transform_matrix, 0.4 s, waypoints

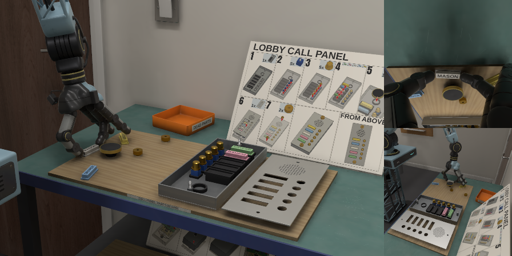R 593 55 22, -1 -20 -98, 100 -9 1, 55, tips 0 -41 164, 30 122 159, 0 37 165, -30 122 160. Camera -432 -747 557, 84 41 -35, 44 -90 1
matrix: 0.090 0.996 -0.010 0.593 0.975 -0.090 -0.204 0.055 -0.204 0.009 -0.979 0.022; gripper: 0.055; thumb: 0.000 -0.041 0.164; index: 0.030 0.122 0.159; middle: 0.000 0.037 0.165; ring: -0.030 0.122 0.160

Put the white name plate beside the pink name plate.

matrix: 0.091 0.996 -0.003 0.594 0.975 -0.089 -0.206 0.054 -0.205 0.016 -0.979 0.020; gripper: 0.049; thumb: 0.000 -0.039 0.165; index: 0.030 0.124 0.157; middle: 0.000 0.033 0.162; ring: -0.030 0.123 0.158
